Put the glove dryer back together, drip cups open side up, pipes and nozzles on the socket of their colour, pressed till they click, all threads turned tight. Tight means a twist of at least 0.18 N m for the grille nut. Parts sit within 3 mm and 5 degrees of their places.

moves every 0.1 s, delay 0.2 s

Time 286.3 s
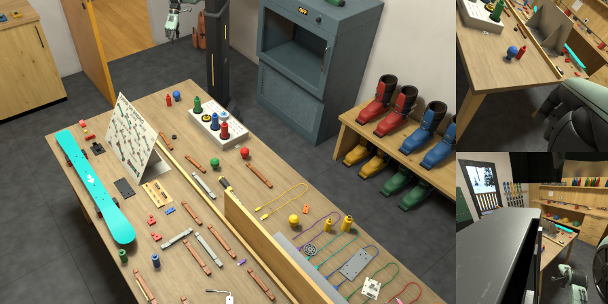C545 R410825839500600500464500407040t519515641i519597642m508552590r486549580e455789943

B446504437
B447503438
B448503439
B449503440
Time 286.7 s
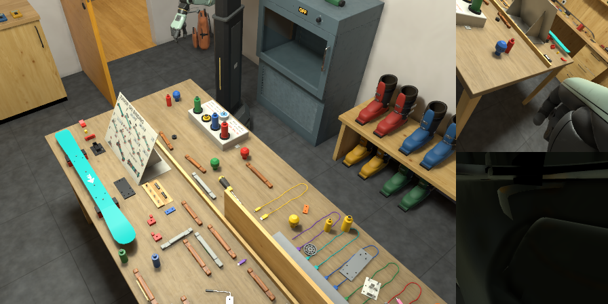C545 R420825839500600500445500416040t519515641i519597642m508552590r486549580e486789931

B450503441
B452503443
B453503444
B454503447
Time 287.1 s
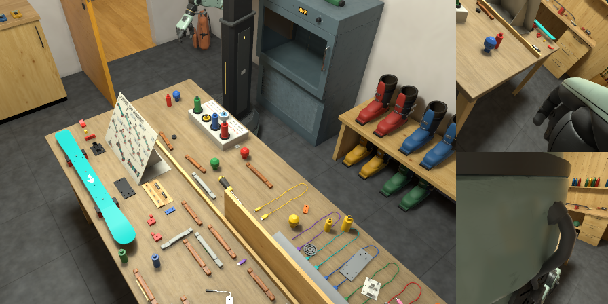C545 R429825837500600500430500429040t519515641i519597642m508552590r486549580e511789915

B455502449
B457502451
B459502452
B461502454
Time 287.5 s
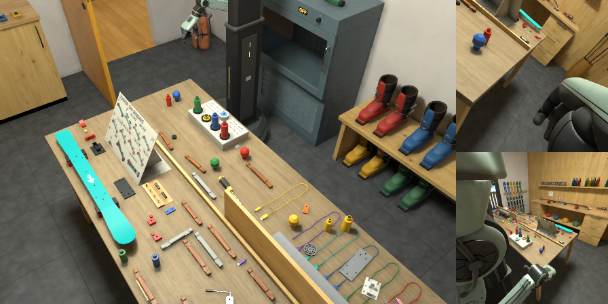C545 R437825834500600500419500442040t519515641i519597642m508552590r486549580e531789896

R499500500 B463502457
B465501460
B467501463
B469501464
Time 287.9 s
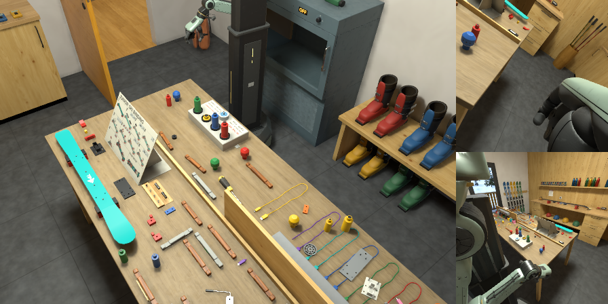C545 R442825830500600500411500455040t519515641i519597642m508552590r486549580e545789878

B471501466
B473501469
B475501472
B478500475
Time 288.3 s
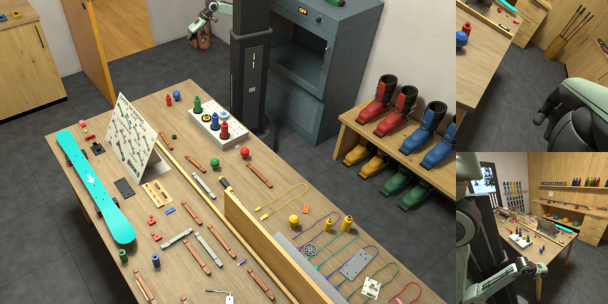C545 R446825827500600500406500465040t519515641i519597642m508552590r486549580e554789862

B480500478
B482500479
R500500500 B485500481
B488500484
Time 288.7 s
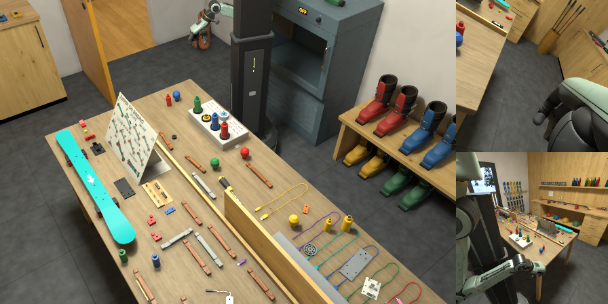C545 R449825824500600500404500473040t519515641i519597642m508552590r486549580e559789851

B490500486
B492500488
B495500492
B497500495
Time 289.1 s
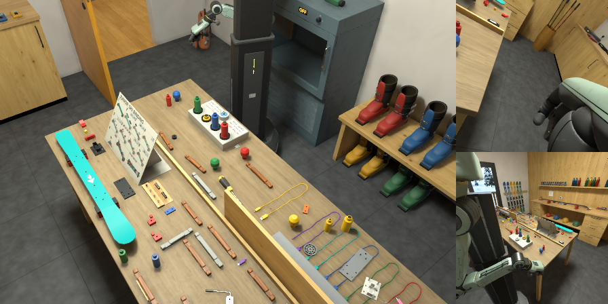C545 R450825822500600500403500476040t519515641i519597642m508552590r486549580e561789845

hold
hold
hold
B499500500
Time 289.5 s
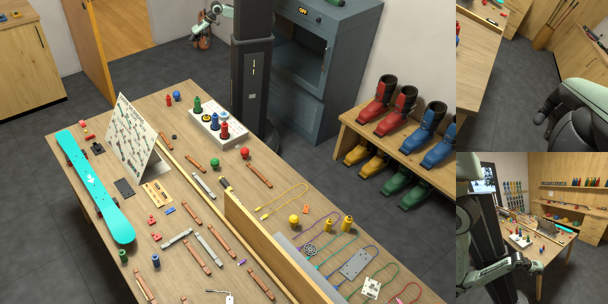C545 R450825822500600500403500477040t519515641i519597642m508552590r486549580e561789844

B496500501
B493500502
B489500504
B485500505
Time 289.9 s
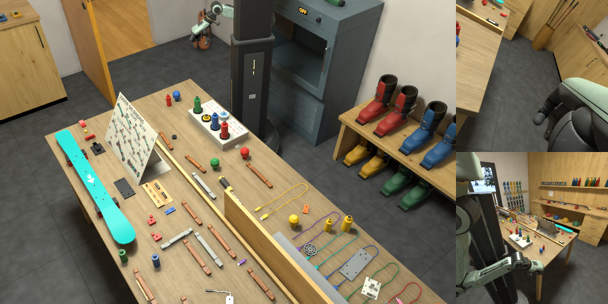C545 R451825821500600500403500477040t519515641i519597642m508552590r486549580e562789843

B482500506
B479500508
B475500509
B471500509
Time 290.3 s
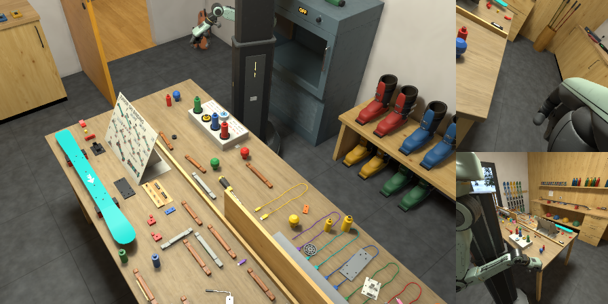C545 R453825812500600500403500476040t519515641i519597642m508552590r486549580e563789835

B468499510
B464499511
B461499509
B459499509
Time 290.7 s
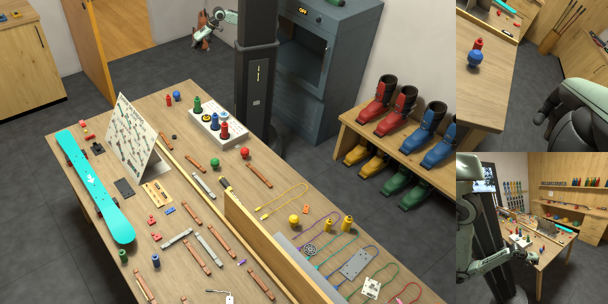C545 R457825794500600500404500473040t519515641i519597642m508552590r486549580e566789822

B456499511
B453499511
B450499511
B448499511
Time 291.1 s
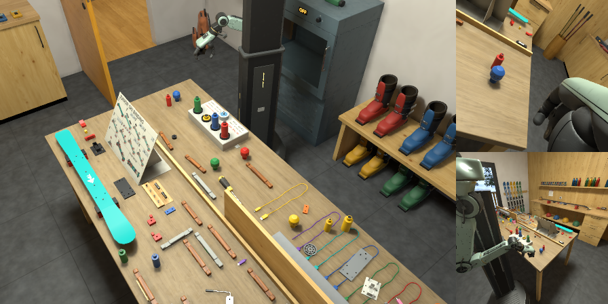C545 R462825775500600500405500470040t519515641i519597642m508552590r486549580e571789805

B446499512
B444499512
B442499513
B441499513
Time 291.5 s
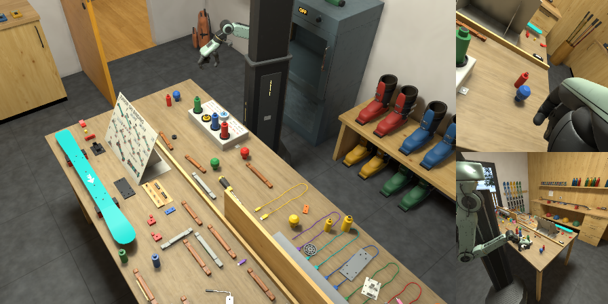C545 R470825749500600500406500466040t519515641i519597642m508552590r486549580e578789783

B439499514
B437499514
B436499515
B436499515
